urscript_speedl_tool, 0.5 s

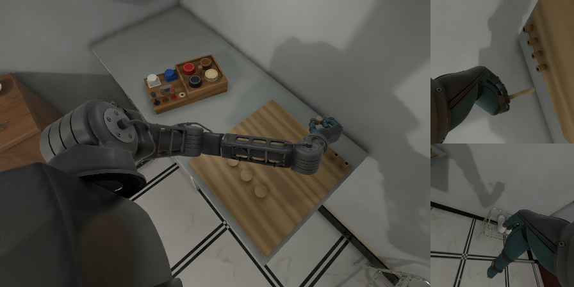R 342 573 -440, 0 100 0, 95 0 31, 96, tips 15 -12 123, 21 106 124, 4 106 125, -13 107 122. L 360 567 362, 5 38 92, -100 1 5, 19, tips 15 -29 125, 24 -64 126, 7 -63 125, -10 -42 58. Base. Head 72 64. Camera 1501, 0 90 44, 100 0 0

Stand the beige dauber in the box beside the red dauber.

speedl(in_tool([0.000, 0.000, 0.000, 0.00, 0.00, 0.00]), a=5) # right
rq_move(0) # right
set_thumb([0.000, 0.000, 0.000]) # right
set_index([0.000, 0.000, 0.000]) # right
set_middle([0.000, 0.000, 0.000]) # right
set_ring([0.000, 0.000, 0.000]) # right
speedl(in_tool([-0.046, 0.214, 0.102, -0.54, -0.01, -0.23]), a=5) # left
rq_move(242) # left
set_thumb([0.000, 0.000, 0.000]) # left
set_index([0.000, 0.000, 0.000]) # left
set_middle([0.000, 0.000, 0.000]) # left
set_ring([0.000, 0.000, 0.000]) # left
set_base([0.000, 0.000, 0.000])
set_head([0.00, 0.00])
